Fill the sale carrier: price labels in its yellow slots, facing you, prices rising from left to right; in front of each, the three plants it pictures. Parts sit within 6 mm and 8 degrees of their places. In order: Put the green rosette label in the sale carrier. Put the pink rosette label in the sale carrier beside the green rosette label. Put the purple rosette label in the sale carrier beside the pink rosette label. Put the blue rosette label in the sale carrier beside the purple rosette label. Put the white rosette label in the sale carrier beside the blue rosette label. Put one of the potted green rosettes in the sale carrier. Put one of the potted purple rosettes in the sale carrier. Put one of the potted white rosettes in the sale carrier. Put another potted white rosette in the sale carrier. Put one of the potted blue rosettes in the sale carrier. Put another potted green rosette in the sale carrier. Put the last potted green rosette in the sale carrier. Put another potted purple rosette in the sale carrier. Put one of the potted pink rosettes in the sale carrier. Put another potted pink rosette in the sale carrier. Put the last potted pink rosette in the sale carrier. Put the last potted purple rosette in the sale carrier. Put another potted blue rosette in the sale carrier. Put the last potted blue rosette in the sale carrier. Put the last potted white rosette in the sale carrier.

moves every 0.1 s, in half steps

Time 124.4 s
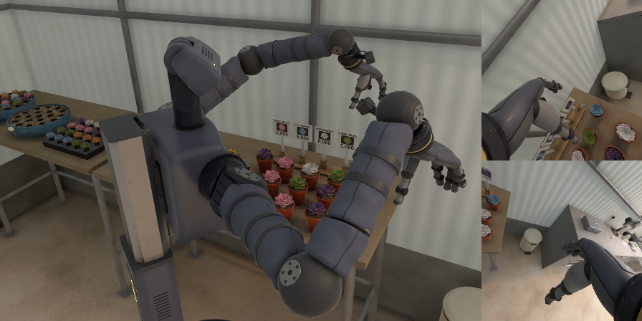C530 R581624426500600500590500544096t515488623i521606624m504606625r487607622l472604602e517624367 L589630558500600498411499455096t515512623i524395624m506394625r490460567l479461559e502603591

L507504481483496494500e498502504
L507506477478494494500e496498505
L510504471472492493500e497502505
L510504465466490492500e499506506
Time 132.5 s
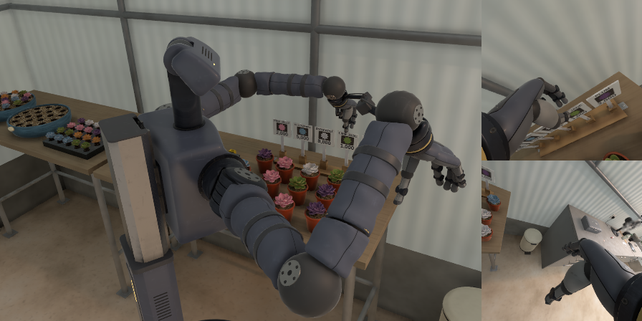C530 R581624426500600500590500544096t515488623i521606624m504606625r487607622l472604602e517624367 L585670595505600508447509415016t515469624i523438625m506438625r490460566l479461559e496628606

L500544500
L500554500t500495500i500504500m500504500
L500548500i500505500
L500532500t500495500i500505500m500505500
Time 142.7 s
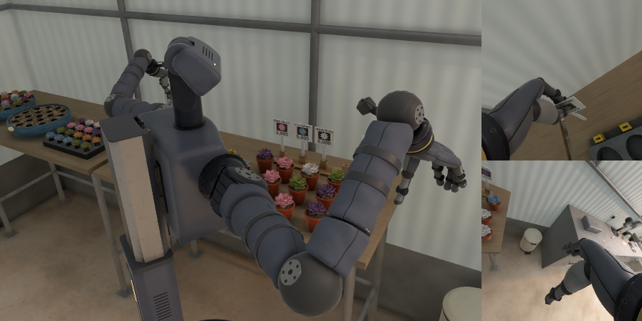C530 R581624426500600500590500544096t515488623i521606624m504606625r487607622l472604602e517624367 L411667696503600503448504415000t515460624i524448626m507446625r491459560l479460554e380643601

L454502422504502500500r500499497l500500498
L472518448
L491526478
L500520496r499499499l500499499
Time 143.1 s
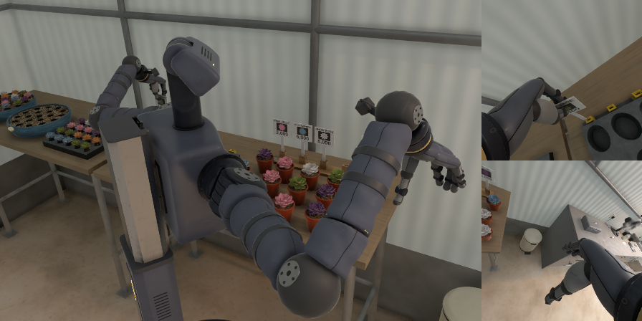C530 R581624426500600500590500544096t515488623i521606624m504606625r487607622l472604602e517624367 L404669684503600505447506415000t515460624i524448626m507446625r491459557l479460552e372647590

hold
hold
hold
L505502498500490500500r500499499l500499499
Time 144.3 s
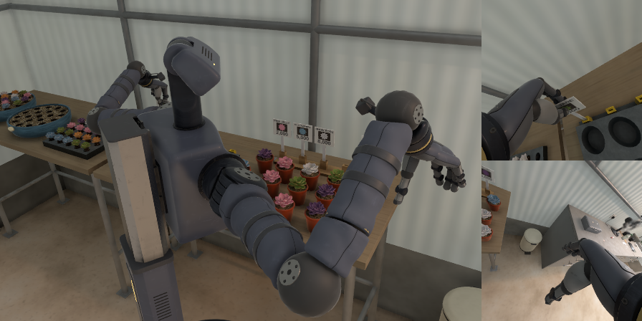C530 R581624426500600500590500544096t515488623i521606624m504606625r487607622l472604602e517624367 L406674684503600505457506410000t515460624i524448626m507446625r490457556l478458551e371647587

hold
hold
hold
L499506502
L496514503498500499500
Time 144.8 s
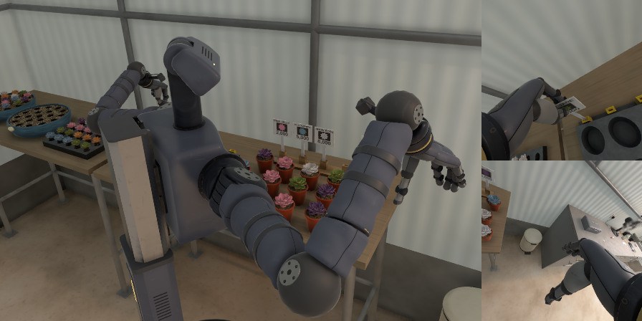C530 R581624426500600500590500544096t515488623i521606624m504606625r487607622l472604602e517624367 L406675684503600505457506410000t515460624i524448626m507446625r490457556l478458551e371648587

L495524506495500497500
L496530509493500496500
L498526508
L500516504498500499500t502488496i498506497m499506497
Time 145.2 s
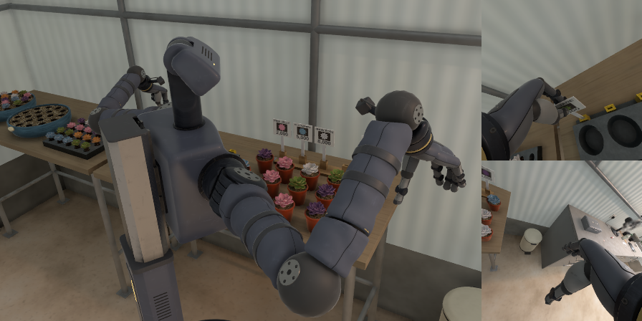C530 R581624426500600500590500544096t515488623i521606624m504606625r487607622l472604602e517624367 L405680686505600501457503410000t515460624i524448626m507446625r490457556l478458551e372648589

Lt501496499i499502499m500502499
Lt500501500i500499500m500499500
L500500500t500502500i500498500m500498500
Lt500503500i500497500m500496500
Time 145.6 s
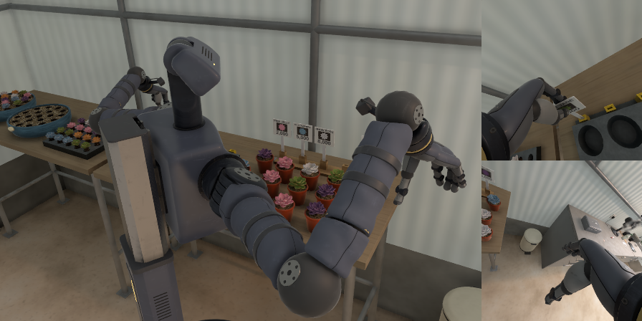C530 R581624426500600500590500544096t515488623i521606624m504606625r487607622l472604602e517624367 L405681686505600501457503410001t515462625i525447626m507444625r490457556l478458551e372648589

Lt500504500i500496500m500495500
Lt500507500i500491500m500493500r500501504l500502504
Lt500505500m499496500r500501503l500501503
Li499495500r500502507l501502506
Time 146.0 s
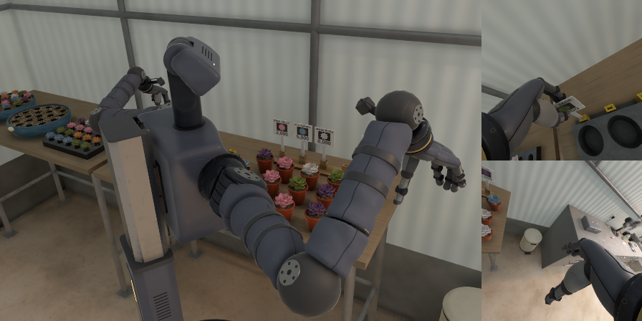C530 R581624426500600500590500544096t515488623i521606624m504606625r487607622l472604602e517624367 L405681686505600501457503410015t515468625i524439626m507438625r490458558l478460553e372648589

Lr500501504l501501503
L500498500l500500502
L498484499r500500502l500500502
L501468498r500500502e502494505
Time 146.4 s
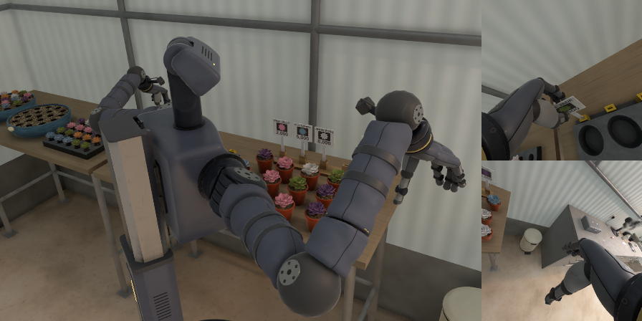C530 R581624426500600500590500544096t515488623i521606624m504606625r487607622l472604602e517624367 L405680686505600501457503410016t515469625i523437626m506438625r490459563l478460557e372648589

L511444496r500500502e505490509
L525428490r500500502l501500502e505486512
L554444475500500500500e500486504
L583472463
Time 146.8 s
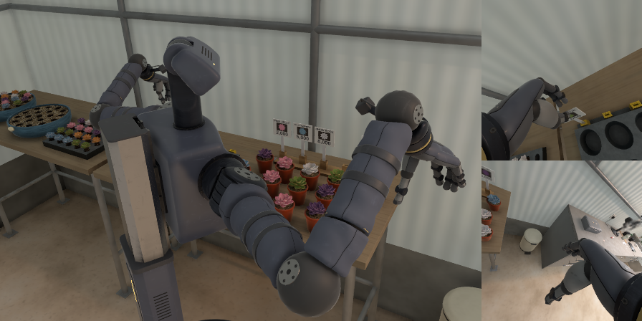C530 R581624426500600500590500544096t515488623i521606624m504606625r487607622l472604602e517624367 L411667683505600501457503410016t515469625i523437626m506438625r490459565l479461559e372645591

L596488458500502500500
L599496457
L599500457503502499500
L597502456503504499500e509498513
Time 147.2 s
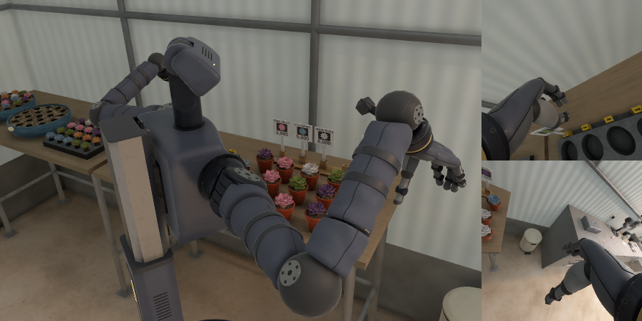C530 R581624426500600500590500544096t515488623i521606624m504606625r487607622l472604602e517624367 L433665673505600502456504410016t515469625i523437626m506438625r490459566l479461560e372643591

L598502454e515502520
L600500455501504498500
L599500457503504499500
L599500457
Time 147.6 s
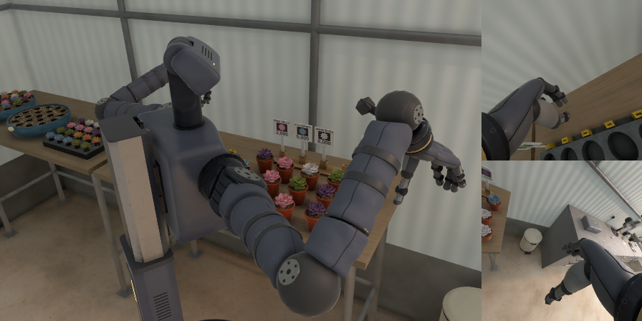C530 R581624426500600500590500544096t515488623i521606624m504606625r487607622l472604602e517623367 L455666663505600504454506411016t515469625i523437626m506438625r490459566l479461560e377642597

L599498457502502501500
L597500456502504501500e545488549
Re500500500 L597500456501504498500
L599498457501504498500
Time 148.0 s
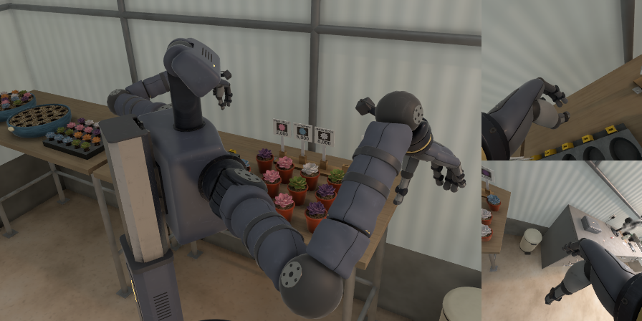C530 R581624426500600500590500544096t515488623i521606624m504606625r487607622l472604602e518624367 L477666654505600505452507412016t515469625i523437626m506438625r490459566l479461560e387638608

L597500456503504499500
L597502456
L599500457502502501500
L599500457502504501500
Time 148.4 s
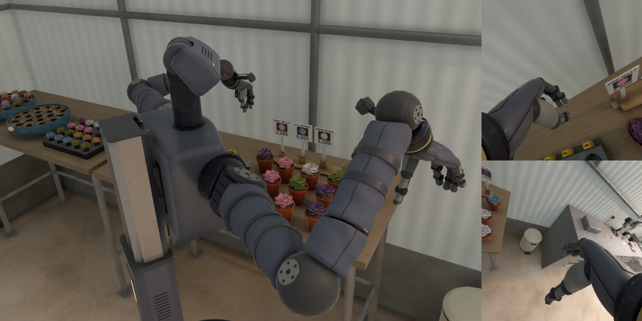C530 R581624426500600500590500544096t515488623i521606624m504606625r487607622l472604602e517623367 L499666644505600506450508414016t515469625i523437626m506438625r490459566l479461560e404634619

L597500456
L597500456503502499500
L594502457e600480522
L586504462501502498500
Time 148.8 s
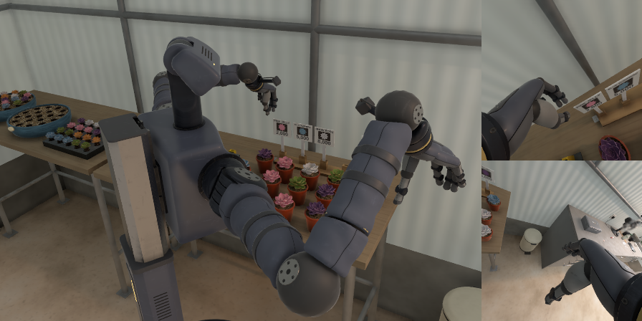C530 R581624426500600500590500544096t515488623i521606624m504606625r487607622l472604602e517623367 L520666634505600507449509415016t515469625i523437626m506438625r490459566l479461560e426630626

L560508474501502498500
L531514486
L509508495
L501502498
